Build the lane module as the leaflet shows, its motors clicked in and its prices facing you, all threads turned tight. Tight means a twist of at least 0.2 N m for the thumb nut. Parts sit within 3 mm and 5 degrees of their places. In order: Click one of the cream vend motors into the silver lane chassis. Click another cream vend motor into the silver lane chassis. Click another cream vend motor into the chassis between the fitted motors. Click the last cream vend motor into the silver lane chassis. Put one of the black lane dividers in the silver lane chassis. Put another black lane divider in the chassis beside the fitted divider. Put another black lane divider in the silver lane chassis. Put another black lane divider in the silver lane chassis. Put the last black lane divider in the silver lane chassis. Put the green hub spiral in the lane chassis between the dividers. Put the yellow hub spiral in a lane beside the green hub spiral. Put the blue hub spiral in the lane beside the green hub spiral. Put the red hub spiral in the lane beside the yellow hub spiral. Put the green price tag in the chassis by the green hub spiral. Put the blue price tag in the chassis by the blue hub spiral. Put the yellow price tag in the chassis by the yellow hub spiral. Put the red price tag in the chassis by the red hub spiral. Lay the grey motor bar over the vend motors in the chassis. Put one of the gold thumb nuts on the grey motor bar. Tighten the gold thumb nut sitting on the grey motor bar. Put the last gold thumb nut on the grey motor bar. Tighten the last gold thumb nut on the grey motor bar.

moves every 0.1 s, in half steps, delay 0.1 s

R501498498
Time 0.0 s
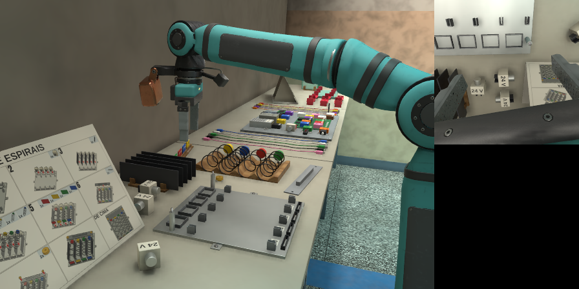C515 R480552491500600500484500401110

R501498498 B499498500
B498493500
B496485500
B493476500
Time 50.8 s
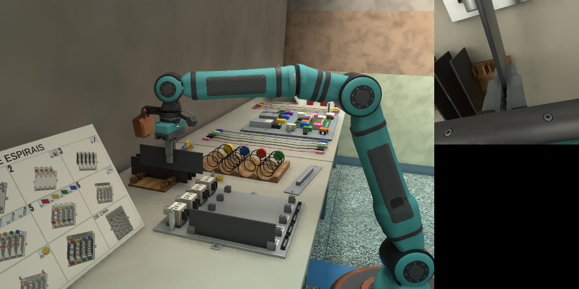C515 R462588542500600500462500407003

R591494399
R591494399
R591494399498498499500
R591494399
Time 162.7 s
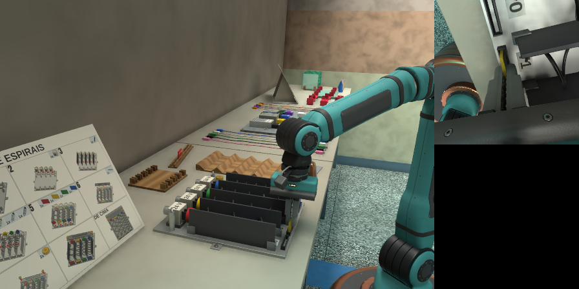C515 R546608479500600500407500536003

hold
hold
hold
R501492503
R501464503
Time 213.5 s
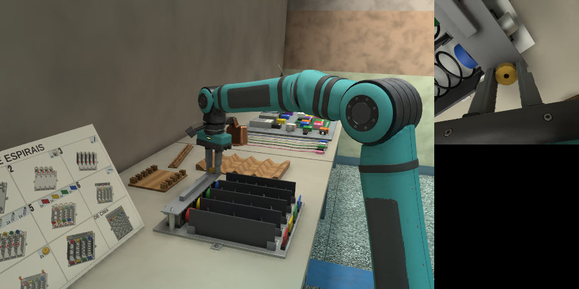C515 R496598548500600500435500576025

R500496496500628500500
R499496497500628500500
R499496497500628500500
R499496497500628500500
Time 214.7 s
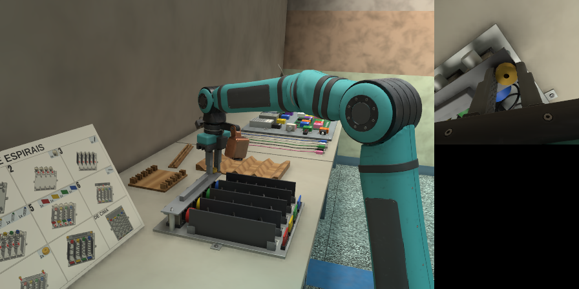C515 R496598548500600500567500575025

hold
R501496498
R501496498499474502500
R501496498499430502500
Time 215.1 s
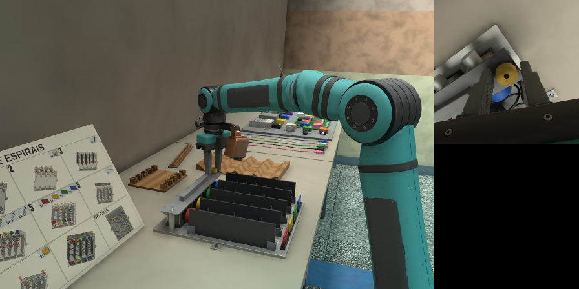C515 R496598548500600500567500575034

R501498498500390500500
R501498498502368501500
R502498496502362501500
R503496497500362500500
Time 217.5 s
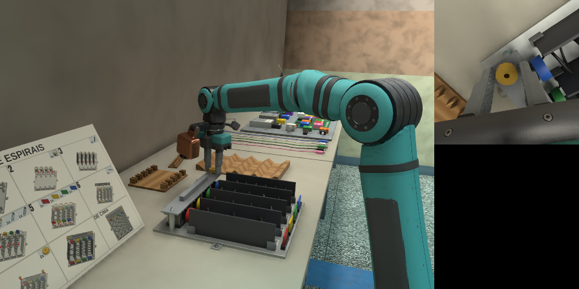C515 R496598548500600500580500440033

R503498497500386500500
R503498499498430499500
R503496499498472499477
hold
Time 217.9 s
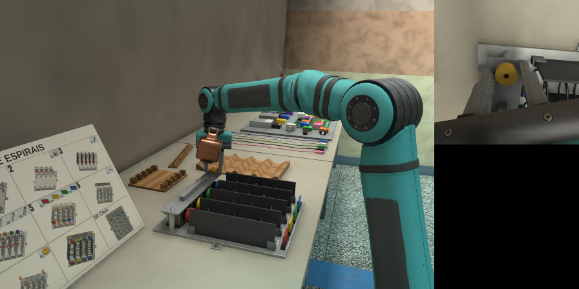C515 R496598548500600500600500497032

hold
hold
R501496498500526500490
R501496498500570500490
R501496498500610500490
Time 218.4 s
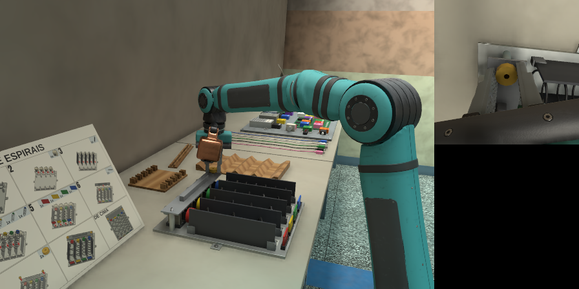C515 R496598548500600500600500495026

R501496498500632500500
R501496498500638500500
R501496498500638500500
R501496498500638500500
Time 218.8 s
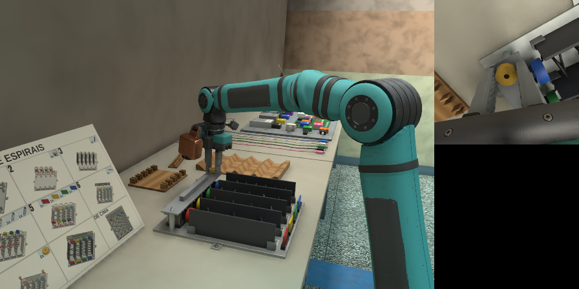C515 R496598548500600500572500431026

R501496498500638500500
R501496498500638500500
R501496498500638500500
R501496498500638500500
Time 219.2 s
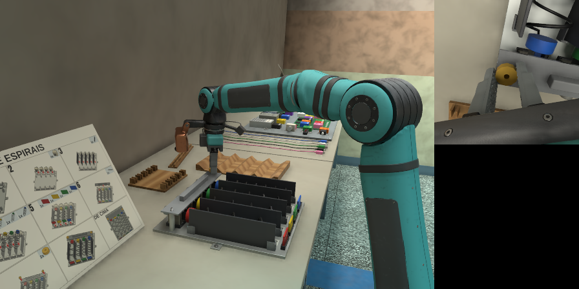C515 R496598548500600500498500400026

R501496498500640500500
R501496498500640500500
R501496498500638500500
R501496498500638500500
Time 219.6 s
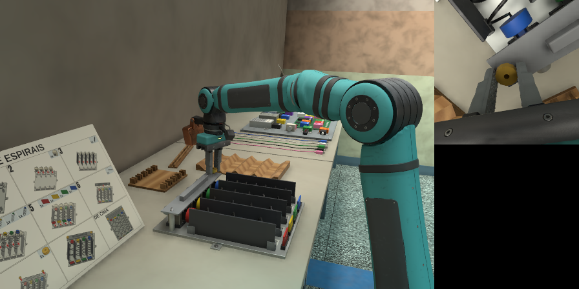C515 R496598548500600500424500435026

R501496498500638500500
R501496498500638500500
R501496498500638500500
R501496498500638500500
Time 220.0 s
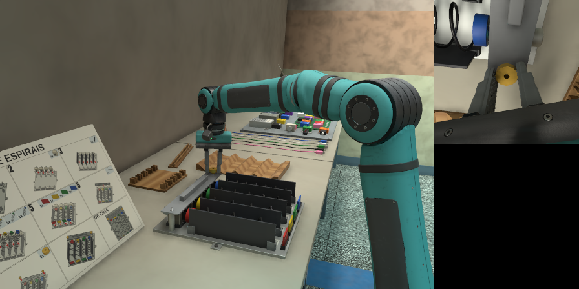C515 R496598548500600500401500512026

R501496498500640500500
R501496498500640500500
R501496498500638500500
R501496498500638500500
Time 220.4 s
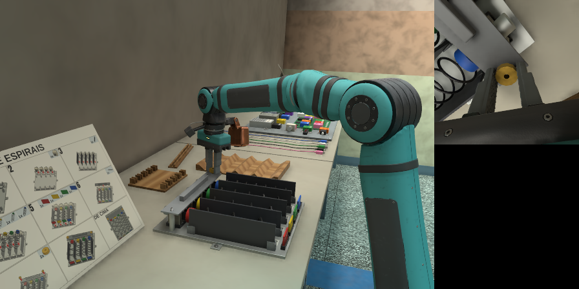C515 R496598548500600500442500582026

R501496498500638500500
R501496498500638500500
R501496498500638500500
R501496498500614500500
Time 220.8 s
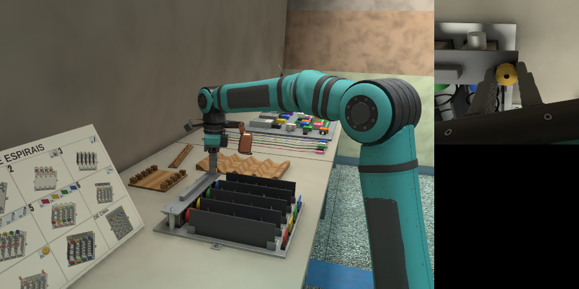C515 R496598548500600500521500598026

R501496498500570500500
hold
hold
hold
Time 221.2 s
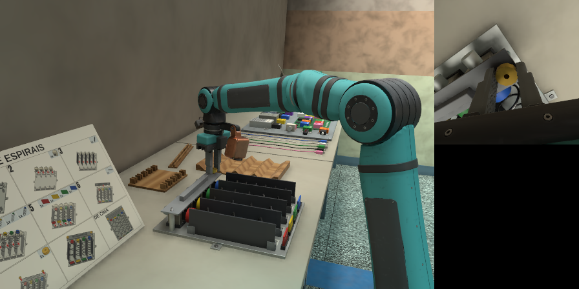C515 R496598548500600499567500575026

R502496496500500500510
R502496496500500500508
hold
hold
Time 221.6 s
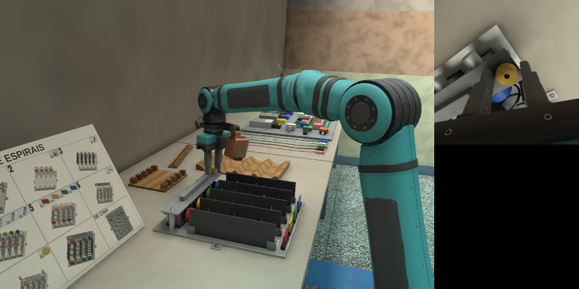C515 R496598547500600499567500574034

R503498499502492501500
R503498499502454501500
R503498499500408500500
R501496498500374500500
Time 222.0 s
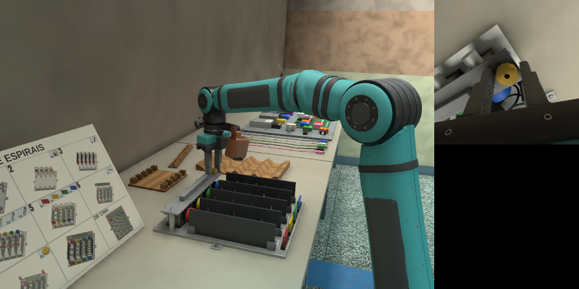C515 R496598548500600500562500579034

R501496498500364500500
R501496498500362500500
R502496496500362500500
R501498498500362500500
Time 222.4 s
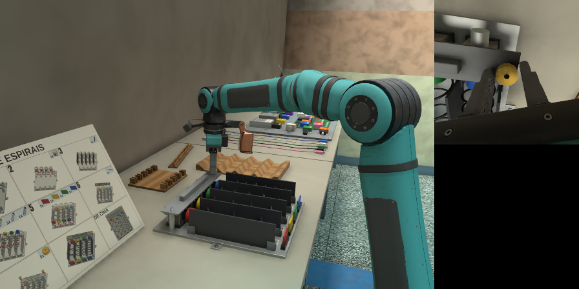C515 R496598548500600500489500599034

R501498498502362501500
R503498499502362501500
R503496497500362500500
R503496497500362500500
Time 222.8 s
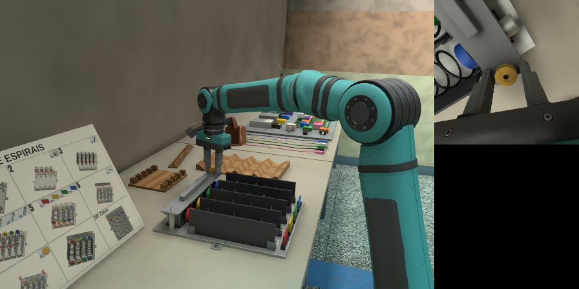C515 R496598548500600500419500559034

R501496498500362500500
R501498498499360502500
R501496498499360502500
R503498499499362502500
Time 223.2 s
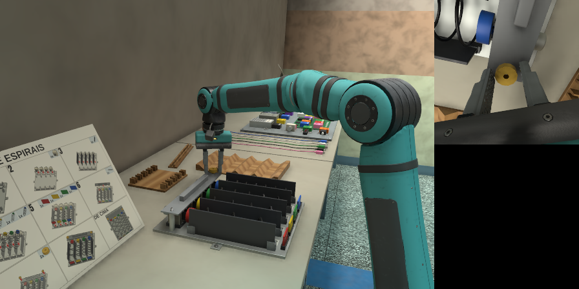C515 R496598548501600500402501480034

R503496499502362501500
R503496497502362501500
R502496496500362500500
R501498498500362500500
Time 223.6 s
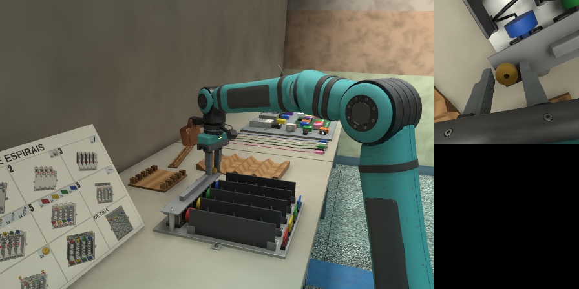C515 R496598548500600501450501414034

R501498498500362500500
R503498499500362500500
R503496497498362499500
R501496498498362499500
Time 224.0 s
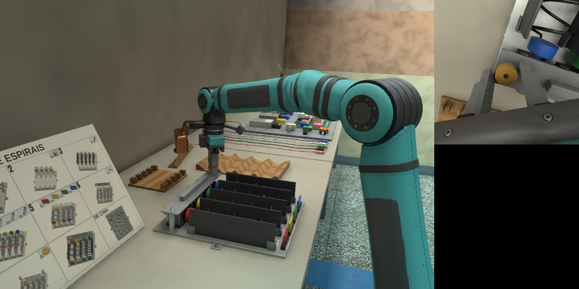C515 R496598548500600501530501405034

R501498498498362499500
R501496498500362500500
R503496499500368500500
R501496498500408500500
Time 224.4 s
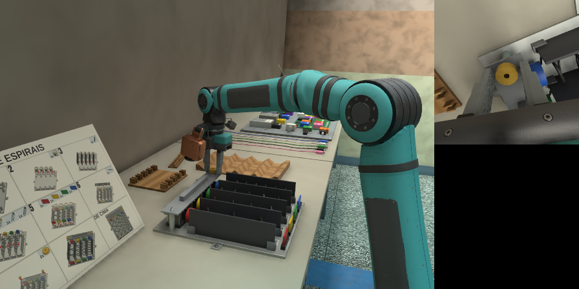C515 R496598548500600500591500458034

R501498498500452500477
hold
hold
hold
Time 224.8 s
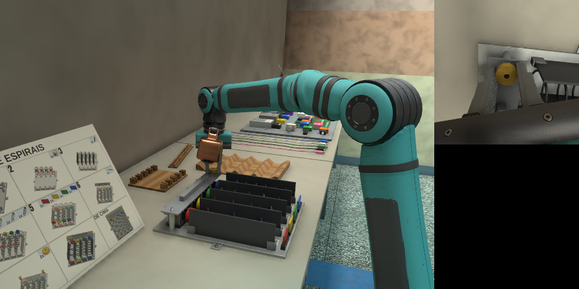C515 R496598548500600500600500498026

R501498498500508500490
R501498498500546500490
R501498498500592500490
R501498498500626500500
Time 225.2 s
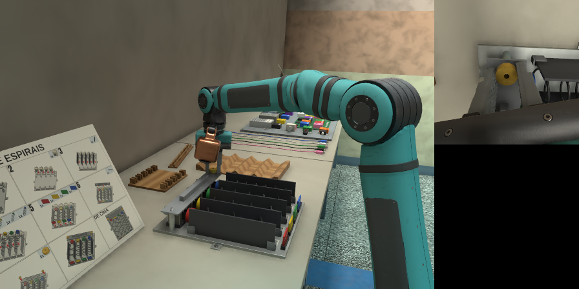C515 R496598548500600500599500485026

R501498498500638500500
R501498498500640500500
R501498498500640500500
R501498498500638500500
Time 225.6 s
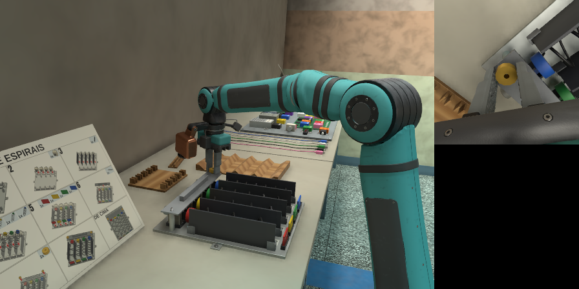C515 R496598548500600500557500418026

R501498498500638500500
R501498498500638500500
R501498498500640500500
R501498498500638500500
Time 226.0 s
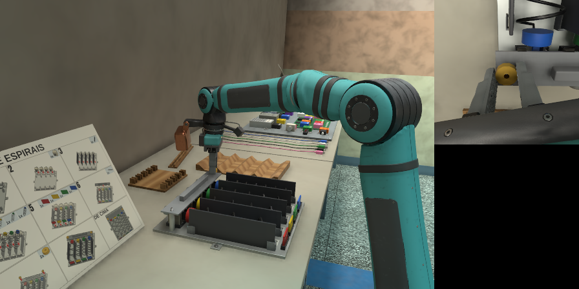C515 R496598548500600500477500403026

R501498498500638500500
R501498498500638500500
R501498498500640500500
R501498498500640500500
